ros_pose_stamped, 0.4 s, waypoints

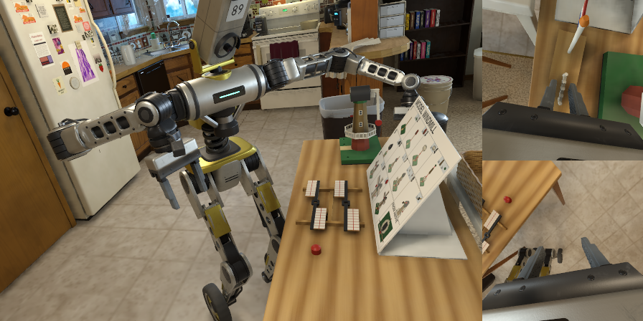R 423 -299 231, 15 9 -98, 21 -98 -5, 70. L 363 575 49, 27 -32 -91, -77 -64 0, 24. Base. Camera 1095 -478 624, -81 39 -43, 50 85 -16
right_pose: {position: {x: 0.4231, y: -0.2989, z: 0.2313}, orientation: {x: -0.991, y: -0.105, z: -0.081, w: 0.035}}
right_gripper: {position: 0.0701}
left_pose: {position: {x: 0.3634, y: 0.5754, z: 0.0491}, orientation: {x: 0.885, y: -0.412, z: 0.195, w: 0.091}}
left_gripper: {position: 0.0237}
base: {forward: 0.0000, left: 0.0000, turn_left: 0.000}

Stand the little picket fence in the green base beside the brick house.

right_pose: {position: {x: 0.4234, y: -0.2986, z: 0.2312}, orientation: {x: -0.991, y: -0.105, z: -0.081, w: 0.035}}
left_pose: {position: {x: 0.3642, y: 0.5737, z: 0.0454}, orientation: {x: 0.884, y: -0.412, z: 0.200, w: 0.091}}
